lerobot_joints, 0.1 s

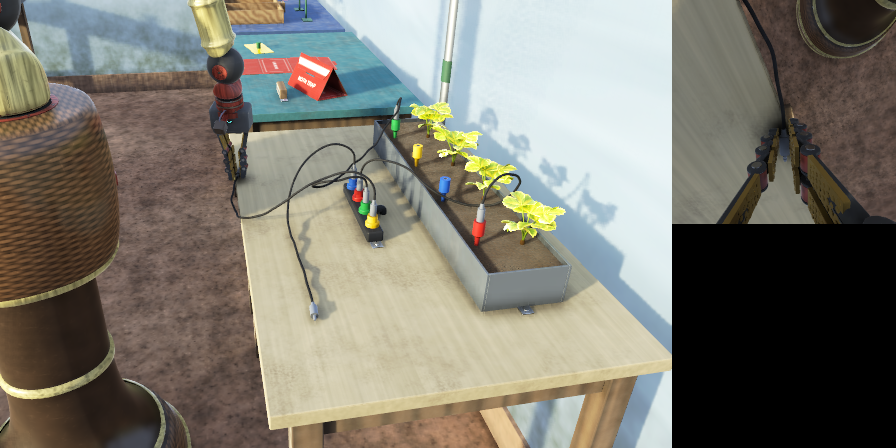R joints 0 23 52 92 44 10 -94, 505 32 24, 9 12 -99, -77 63 1, 13. Torso joints 361. Base. Camera -43 -1260 670, 47 72 -50, 84 -54 2
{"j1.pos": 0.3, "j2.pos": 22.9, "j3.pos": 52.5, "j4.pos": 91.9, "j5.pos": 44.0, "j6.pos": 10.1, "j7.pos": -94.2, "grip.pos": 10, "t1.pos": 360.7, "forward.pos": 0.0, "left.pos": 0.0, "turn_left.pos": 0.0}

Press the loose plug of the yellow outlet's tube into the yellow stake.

{"j1.pos": 0.6, "j2.pos": 24.2, "j3.pos": 49.1, "j4.pos": 93.6, "j5.pos": 41.7, "j6.pos": 10.4, "j7.pos": -91.8, "grip.pos": 0, "t1.pos": 360.7, "forward.pos": 0.0, "left.pos": 0.0, "turn_left.pos": 0.0}
